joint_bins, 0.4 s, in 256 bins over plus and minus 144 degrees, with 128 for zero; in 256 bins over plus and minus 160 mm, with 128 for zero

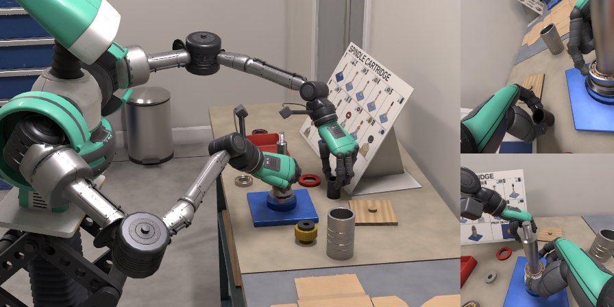R joints 65 31 -66 112 -145 60 -89, 511 84 84, 2 64 -76, 100 -2 0, 25, tips 18 20 124, 16 75 126, 7 45 62, -10 43 56, -22 42 51. L joints 100 42 -102 73 112 -47 -29, 636 167 47, 1 0 -100, -63 78 0, 26, tips 15 -24 124, 24 -65 126, 6 -65 125, -10 -43 56, -22 -42 51. Torso joints 232. Camera 600 -1528 875, -12 91 -41, 99 12 -2

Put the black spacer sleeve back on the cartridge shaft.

128 128 128 128 128 128 128 85 128 120 128 128 134 127 128 128 130 128 128 129 128 128 129 128 128 128 128 128 128 128 30 128 128 128 128 128 128 128 128 128 128 128 128 128 128 128 128
